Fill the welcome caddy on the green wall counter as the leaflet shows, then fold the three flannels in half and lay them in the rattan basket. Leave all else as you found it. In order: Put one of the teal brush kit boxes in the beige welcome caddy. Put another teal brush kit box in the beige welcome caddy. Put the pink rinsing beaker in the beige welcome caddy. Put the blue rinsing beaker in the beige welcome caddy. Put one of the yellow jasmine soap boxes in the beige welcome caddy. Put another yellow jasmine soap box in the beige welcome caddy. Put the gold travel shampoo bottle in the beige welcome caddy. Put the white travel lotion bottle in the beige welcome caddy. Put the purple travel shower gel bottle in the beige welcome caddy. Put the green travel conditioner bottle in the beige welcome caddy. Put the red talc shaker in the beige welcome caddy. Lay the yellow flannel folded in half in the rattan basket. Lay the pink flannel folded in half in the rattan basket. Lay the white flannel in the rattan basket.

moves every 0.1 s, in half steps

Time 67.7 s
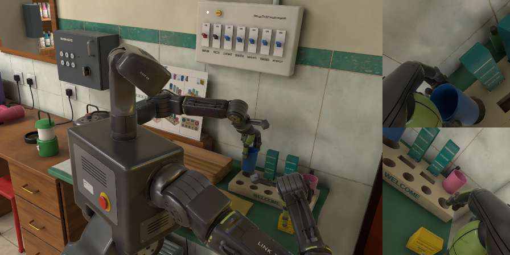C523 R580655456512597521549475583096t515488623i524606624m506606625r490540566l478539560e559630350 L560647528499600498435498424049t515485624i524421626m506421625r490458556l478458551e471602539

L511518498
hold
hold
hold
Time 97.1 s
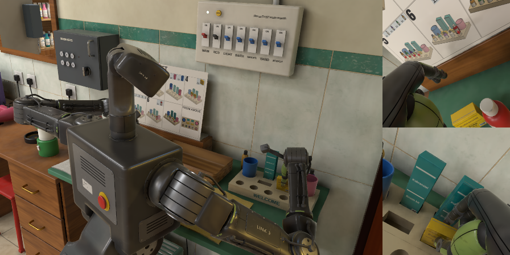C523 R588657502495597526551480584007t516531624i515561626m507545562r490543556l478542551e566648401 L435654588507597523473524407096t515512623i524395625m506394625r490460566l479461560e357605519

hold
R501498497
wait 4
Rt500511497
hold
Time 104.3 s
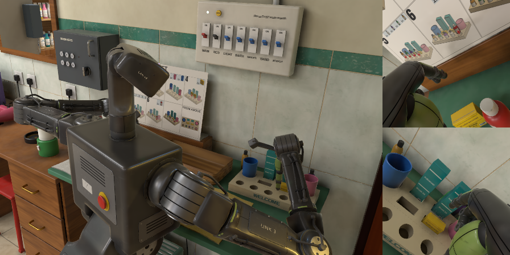C523 R579645488508599515539483590072t515488623i515605623m507543574r490540566l479539559e570641395 L435654588507597523473524407096t515512623i524395625m506394625r490460566l479461560e357605519

R463494448493472500500
R459498445492470503500
R459496445492470503500
R460496447494470502500
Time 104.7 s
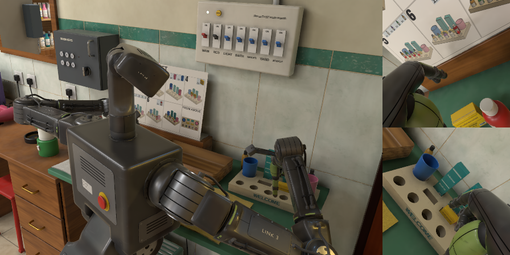C523 R570644477505599511519488598072t515488623i515605623m507543574r490540566l479539559e570639385 L435654588507597523473524407096t515512623i524395625m506394625r490460566l479461560e357605519

R460498447494472502500
R460498447494472502500
R460496447492470503500
R461496449492470503500
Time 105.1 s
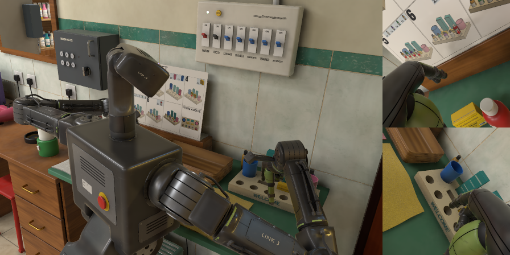C523 R561644465503600507497493600072t515488623i515605623m507543574r490540566l479539559e569637375 L435654588507597523473524407096t515512623i524395625m506394625r490460566l479461560e357605519

R460498447494472502500
R460498447494472502500
R460496447492470503500
R460498447492470503500
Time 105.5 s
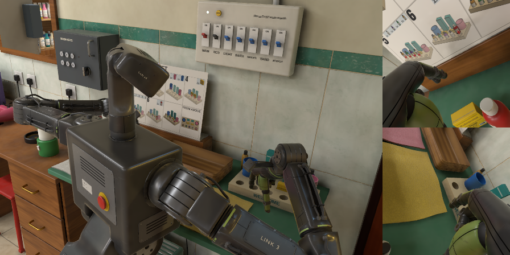C523 R552644454501600502475498597072t515488623i515605623m507543574r490540566l479539559e567633366 L435654588507597523473524407096t515512623i524395625m506394625r490460566l479461560e357605519

R461502449494472502500
R460512450497476502500
R460520450498478501500
R468520459500482500500
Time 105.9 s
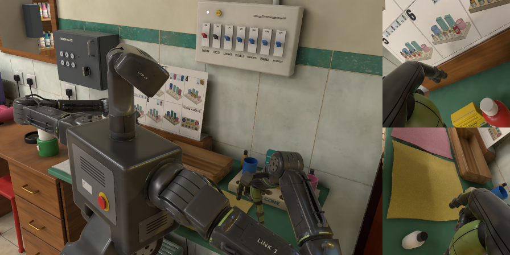C523 R544647443501600500458500591072t515488623i515605623m507543574r490540566l479539559e563628355 L435654588507597523473524407096t515512623i524395625m506394625r490460566l479461560e357605519

R477514469501486502500
R489508483
R497504495498498501500
hold
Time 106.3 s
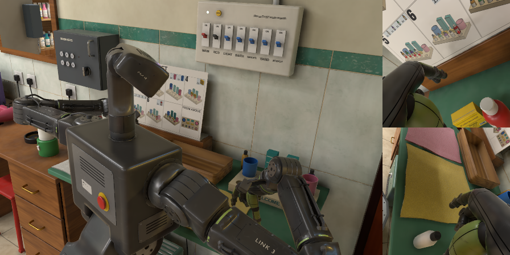C523 R541649440500600500453500588072t515488623i515605623m507543574r490540566l479539559e560624349 L435654588507597523473524407096t515512623i524395625m506394625r490460566l479461560e357605519

R503498501
hold
hold
Li499499500m500503500
Li496499499m499523498
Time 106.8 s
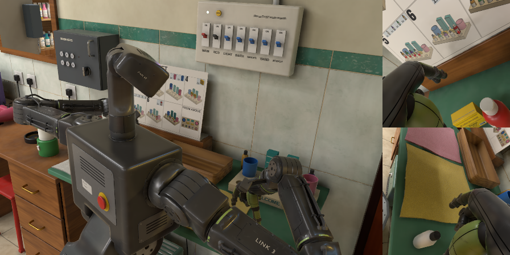C523 R541648440500600500454500589072t515488623i515605623m507543574r490540566l479539559e560625349 L435654588507597523473524407096t515512623i524395624m506394625r490460566l479461560e357605519

Li494500499m498551480
Li493500499m500553461
Lm502535458
hold
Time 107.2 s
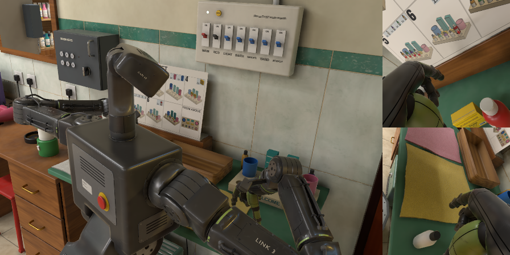C523 R541648440500600500454500589072t515488623i515605623m507543574r490540566l479539559e560625349 L435654588507597523473524407073t515512623i516395623m506453589r490460566l479461560e357605519

hold
Lm500501494
Lm500500495
hold
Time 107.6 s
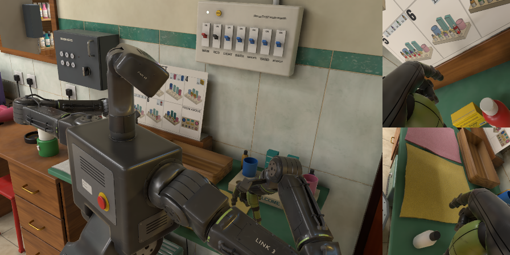C523 R541648440500600500454500589072t515488623i515605623m507543574r490540566l479539559e560625349 L435654588507597523473524407071t515512623i516395623m506456576r490460566l479461560e357605519

hold
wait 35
Lt500498501i500502501
L502502499t500483502i500519502
L502506499502500499500
